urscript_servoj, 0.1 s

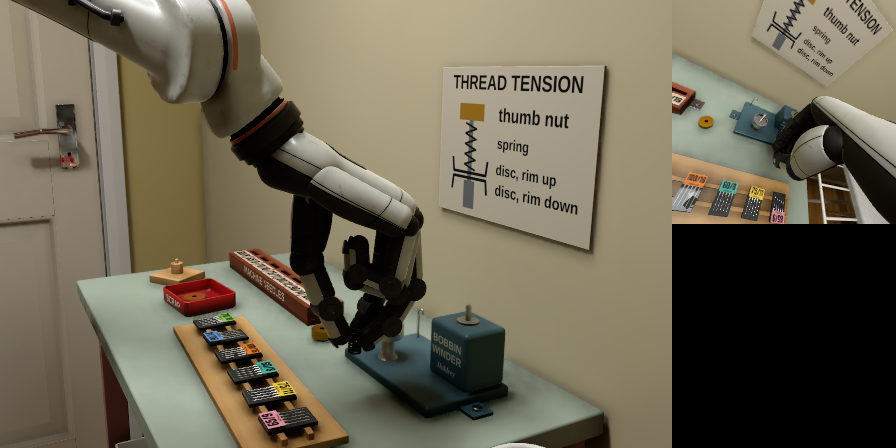R joints 34 18 95 18 43 -59, 643 -299 78, 0 0 -100, 99 -10 0, 2, tips 22 53 176, 34 75 178, 9 77 178, -14 58 84, -30 58 76. Torso joints 392. Camera 435 -875 315, 31 93 -22, 95 -31 0
servoj([0.6012, 0.3216, 1.6547, 0.3147, 0.7434, -1.0230])
rq_move(252)
set_thumb([0.022, 0.053, 0.176])
set_index([0.034, 0.075, 0.178])
set_middle([0.009, 0.077, 0.178])
set_ring([-0.014, 0.058, 0.084])
set_little([-0.030, 0.058, 0.076])
set_torso([0.392])

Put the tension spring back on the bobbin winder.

servoj([0.5450, 0.3170, 1.5768, 0.2072, 0.8067, -0.9041])
rq_move(255)
set_thumb([0.022, 0.062, 0.173])
set_index([0.033, 0.071, 0.176])
set_middle([0.009, 0.072, 0.176])
set_ring([-0.015, 0.059, 0.081])
set_little([-0.030, 0.059, 0.074])
